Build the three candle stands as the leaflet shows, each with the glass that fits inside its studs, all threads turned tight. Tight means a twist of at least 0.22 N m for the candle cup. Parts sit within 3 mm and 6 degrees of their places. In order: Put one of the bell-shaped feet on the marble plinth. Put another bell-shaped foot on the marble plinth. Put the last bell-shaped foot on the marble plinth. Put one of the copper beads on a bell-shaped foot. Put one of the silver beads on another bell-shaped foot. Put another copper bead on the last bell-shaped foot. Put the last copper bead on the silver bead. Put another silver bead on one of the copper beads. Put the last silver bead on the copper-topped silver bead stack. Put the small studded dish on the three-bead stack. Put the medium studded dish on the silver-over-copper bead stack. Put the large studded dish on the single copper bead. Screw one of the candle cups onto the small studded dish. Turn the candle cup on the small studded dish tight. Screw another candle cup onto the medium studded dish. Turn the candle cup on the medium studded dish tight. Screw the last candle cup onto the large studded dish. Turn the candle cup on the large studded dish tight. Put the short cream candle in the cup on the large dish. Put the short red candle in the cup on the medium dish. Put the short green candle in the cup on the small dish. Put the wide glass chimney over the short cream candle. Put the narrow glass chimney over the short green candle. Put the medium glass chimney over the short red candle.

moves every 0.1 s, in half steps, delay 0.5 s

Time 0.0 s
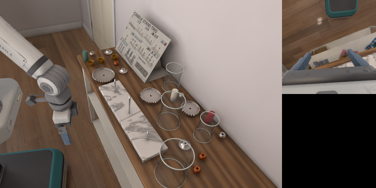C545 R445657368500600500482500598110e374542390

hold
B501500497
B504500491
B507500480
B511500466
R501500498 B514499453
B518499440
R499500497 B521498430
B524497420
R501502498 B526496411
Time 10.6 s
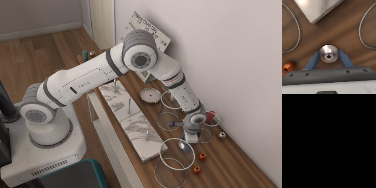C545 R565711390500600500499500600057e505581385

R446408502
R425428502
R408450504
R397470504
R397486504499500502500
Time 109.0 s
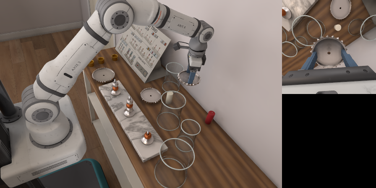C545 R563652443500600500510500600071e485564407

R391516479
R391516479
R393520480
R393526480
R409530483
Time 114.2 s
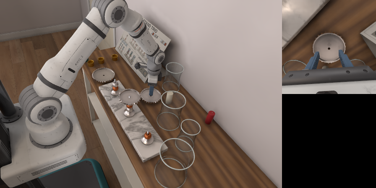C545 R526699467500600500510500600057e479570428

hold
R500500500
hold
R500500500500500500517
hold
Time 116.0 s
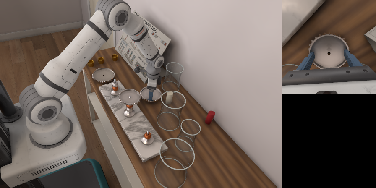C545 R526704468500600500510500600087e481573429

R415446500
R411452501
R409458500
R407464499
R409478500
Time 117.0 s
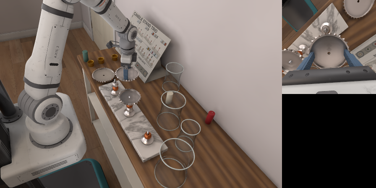C545 R490669467500600500510500600087e448546414

R500500500
hold
hold
R500512500
R500524500
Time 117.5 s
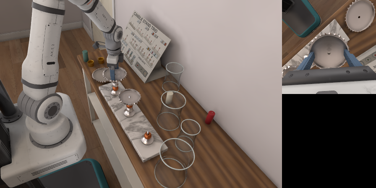C545 R477672467500600500510500600087e443544413

R500524500
R500516500
R500516500
R500520500
R500524500
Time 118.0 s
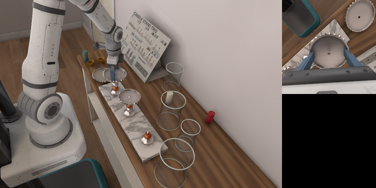C545 R477673467500600500510500600087e444545414

R500522500
R500514500
hold
hold
R500500500499500502490
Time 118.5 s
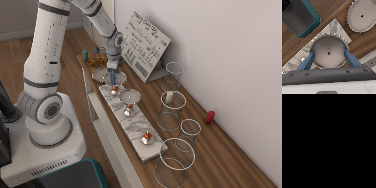C545 R477679467500600500510500600087e446547418

R500500500500500500490
R500500500500500500490
R498500499500500500496
R500486500
R499462504
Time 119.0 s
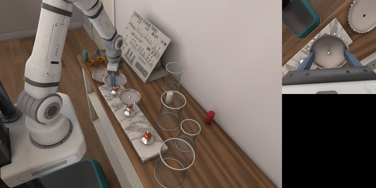C545 R477682467500600500510500600087e447548420

R489450519
R473456546
R462472572
R455492588
R451508591
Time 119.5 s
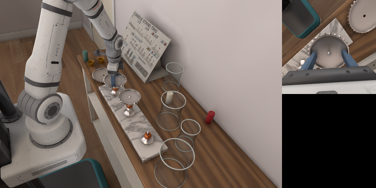C545 R477682467500600500510500600073e447548420

R451520591
R455534588502500501500
R456550582
R464568568
R473584552
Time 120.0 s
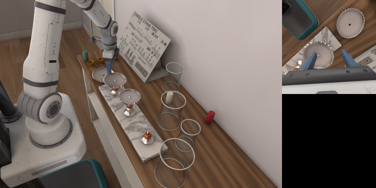C545 R469673481500600500510500600073e441548422

R482584532
R492570516
R498544506
R500520500
hold
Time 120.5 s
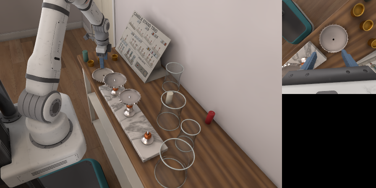C545 R457684503500600499510501600073e439558440

hold
hold
R501518498500500500516
R499538497
R498546499
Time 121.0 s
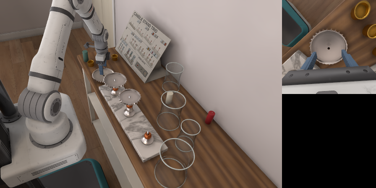C545 R455699508500600500510500600073e440568450

R500540500
R500522500
R500506500
hold
hold
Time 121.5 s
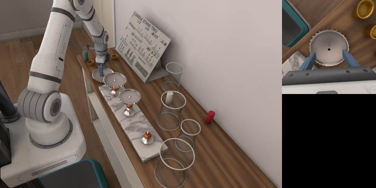C545 R455703507500600500510500600083e441570452

R500500500500500500517
hold
hold
hold
R500496500
R500472500
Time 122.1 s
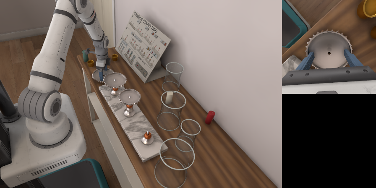C545 R454708508500600500510500600089e441573455

R500442500
R501412498
R501398496
R506392489
R512392479
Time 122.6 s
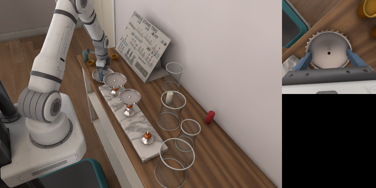C545 R454708508500600500510500600103e441573455

R521400463
R531412447
R539430431
R545448418
R549466409
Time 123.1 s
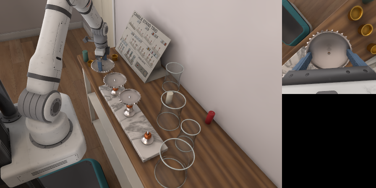C545 R455686507500600500510500600103e439561443

R552480406
R553488404
R553494402
R555494403
R554494405
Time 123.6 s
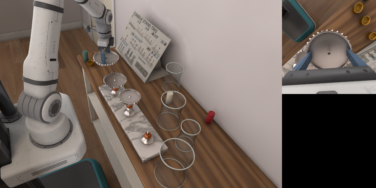C545 R464665491500600500510500600103e438548423

R553494404
R553496402
R555496403
R555494403
R555494403
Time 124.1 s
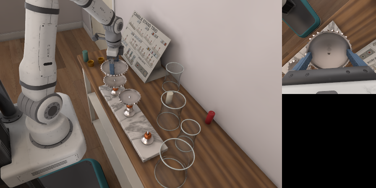C545 R478662466499600501510499600103e440542407

R554494405
R554496405
R553496402
R553498402
R555504403
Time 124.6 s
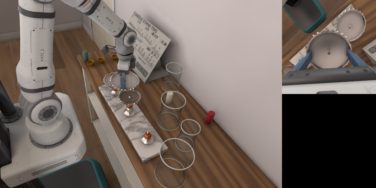C545 R492661440499600501510499600103e440539395

R554518406
R551534410
R543556424
R533574442
R521574465
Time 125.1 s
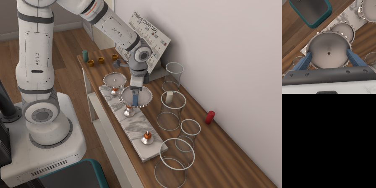C545 R507659414499600501510499600103e443539388

R510560484
R502534494
hold
hold
hold
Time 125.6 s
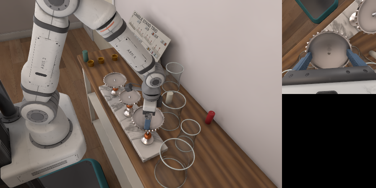C545 R519671393499600501510499600103e458543384

hold
R499512502
R499526502
R500528500
R500522500
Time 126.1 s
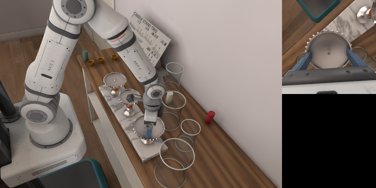C545 R520679391500600500510500600103e465546384

R498526499
R502530501
R500520500
R500504500
hold
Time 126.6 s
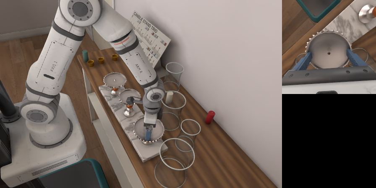C545 R520684391500600500510500600103e468548385

hold
R500500500500500500490
R500500500500500500490
R500500500500500500490
R500500500500500500468
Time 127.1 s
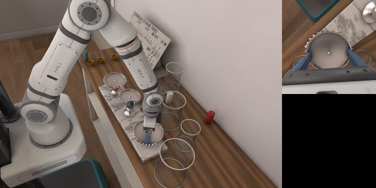C545 R520689391500600500510500600103e473550385

hold
hold
hold
hold
hold
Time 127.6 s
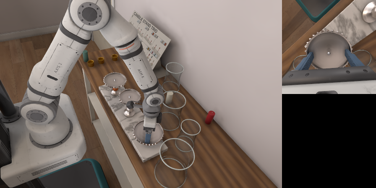C545 R520689391499600500510500600093e473550385

hold
R500484500
R499458502500498500500
R497432508500494500500
R494412517500492500500
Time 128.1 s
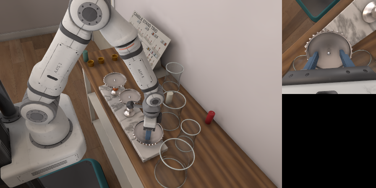C545 R520689391499600500510500600062e473550385

R489408537500488500500
R480418559500486500500
R474440580500486500500
R472464594500486500500
R470486600500484500500
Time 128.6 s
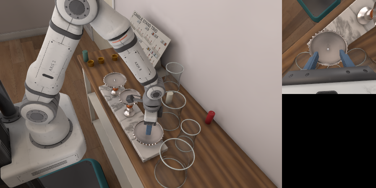C545 R520679392499600500507500600062e466547385

R468504603501482503500
R468512603501480503500
R468516603502480501500
R468516603502480501500
R468516603502478501500
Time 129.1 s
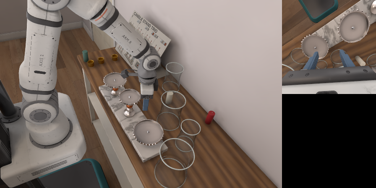C545 R514662412500600500494501600062e449540388

R468516603502478501500
R468516603502478501500
R466516603502478501500
R468516603502478501500
R468516605502478501500
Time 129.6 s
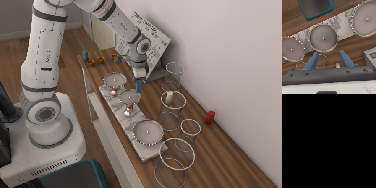C545 R505665439500600499476501597062e450542398

R468518605502476501500
R468518603500476500500
R468516603500478500500
R468516603502478501500
R468516603502478501500
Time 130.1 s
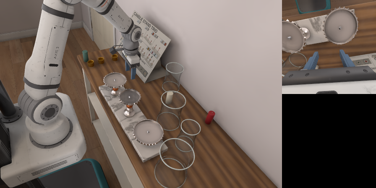C545 R496669467500600500457500590062e451546413

R468516603502478501500
R467514601502480501500
R467514601502480501500
R469514601502480501500
R468516603500482500500
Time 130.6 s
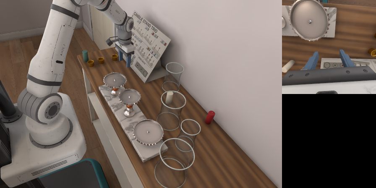C545 R487673494500600499438500579062e451555430

R469518601500482500500
R467522601502484501500
R468528599503484499500
R472542592503486499500
R475558583502488501500
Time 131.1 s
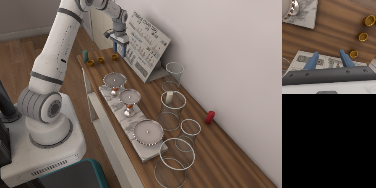C545 R478677522499600499425500566062e450567447

R481566561500490500500
R488562534500492500500
R495544513
R501520503502498501500
hold
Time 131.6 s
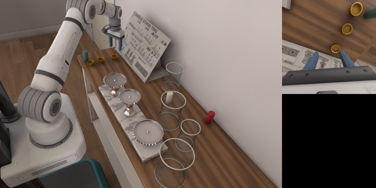C545 R469685548500600500416500554062e447588464

hold
R500524500
R500552500
R500562500
R500550500
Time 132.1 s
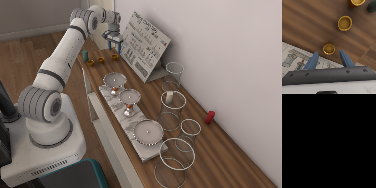C545 R467697555499600499413500550062e446604471

R499528497
R500510500
R500500500
hold
R500500500501500498474
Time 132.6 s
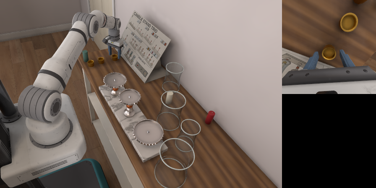C545 R467707555499600499413500550062e447609473

hold
hold
hold
hold
hold
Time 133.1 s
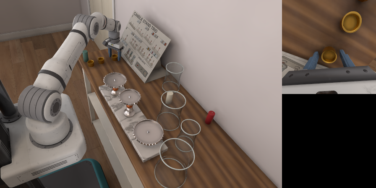C545 R467709554500600500413500550062e447611473

R498494499500500500493
R499472497500496500500
R502444494500492500500
R506420477500486500504
R510408459500480500500
R515412439500476500500
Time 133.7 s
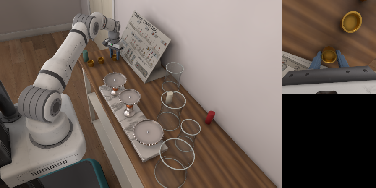C545 R467709555500600500413500550042e446610473

R519428422499474502500
R521444410499470502500
R522456402498468499500
R523466398498466499500
R523472398498464499500
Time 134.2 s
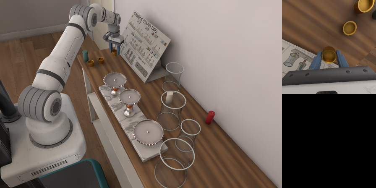C545 R468694550500600500409500540042e446596468

R524476400498464499500
R523478402498464499500
R523478404500464500500
R523478404500464500500
R521478404498464499500
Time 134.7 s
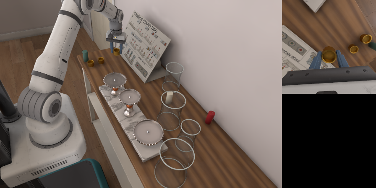C545 R474680526500600501401500513042e448571451

R522478406498464499500
R522478406498464499500
R523478404498464499500
R522476400498462499500
R523476398500464500500
